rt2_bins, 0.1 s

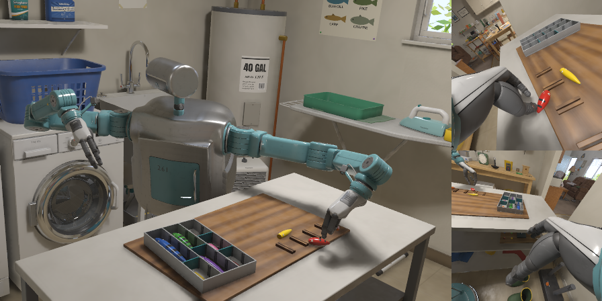R 439 -171 151, -24 41 -88, 87 50 0, 96, tips 15 -12 123, 21 106 124, 4 106 125. L 504 583 61, -12 -23 -97, -90 44 0, 9, tips 15 -30 125, 15 -64 125, 7 -43 74. Base. Camera 1762 556 674, -93 -21 -31, -25 97 7

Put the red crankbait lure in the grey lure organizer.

0 128 128 128 128 128 128 0 128 128 128 128 128 128 128 128 128 127 128 127 128 128 138 231 128 129 128 128 127 128 128 128 128 128 128 128
